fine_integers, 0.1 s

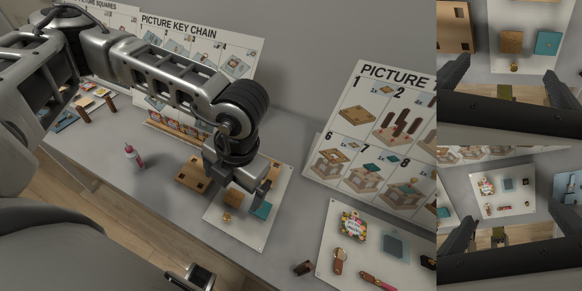R 379 -270 265, 0 0 -100, 0 -100 0, 110. L 299 90 91, 0 0 -100, -26 -97 0, 110. Base. Head 25 50. Camera 110 33 461, 58 27 -77, 42 -91 0
37903,-26969,26528,31409,3,0,11000,29893,9023,9063,-31143,4115,44,11000,0,0,0,4359,8738

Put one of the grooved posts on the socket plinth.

37908,-26991,26510,31420,2,1,11000,28150,4239,9663,-30979,5199,44,11000,3,-3,4,4348,8737
